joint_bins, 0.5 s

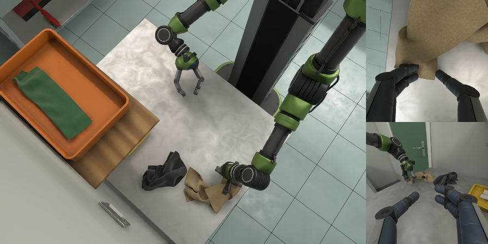R joints 19 -21 86 73 -100 -18, 366 -82 986, 67 70 -26, 72 -69 0, 30, tips 0 -24 146, 12 23 147, -12 23 147. L joints 12 10 59 40 -73 78, 494 241 838, -1 3 -100, 22 -97 -3, 32, tips 0 25 146, 12 -24 146, -12 -24 147. Torso joints 842. Base. Camera 729 210 2141, -21 -19 -96, -66 75 0

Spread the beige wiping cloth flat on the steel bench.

128 128 128 128 128 128 61 128 128 128 128 128 128 128 128 128 126 128 128 128 129 129 32 128 121 128 128 135 128 128 135 128 128 128 128 128
